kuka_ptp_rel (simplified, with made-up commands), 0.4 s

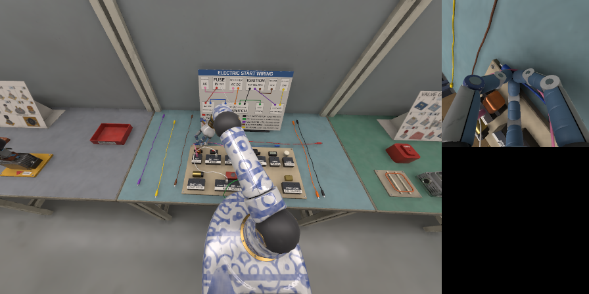R joints -25 70 -21 64 61 71 69, 572 284 17, -24 54 -80, 0 -83 -56, 3, tips 0 -14 147, 7 0 144, -7 1 144. Torso joints 577. Base. Head 0 55. Camera 12 150 770, 57 0 -82, 0 -100 0

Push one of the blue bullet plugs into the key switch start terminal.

PTP_REL {A1 -0.13, A2 -1.79, A3 -0.17, A4 1.19, A5 -0.46, A6 0.54, A7 0.27}
GRIP(3.6)
SET_thumb({thumb_x 0.0, thumb_y 0.7, thumb_z -1.1})
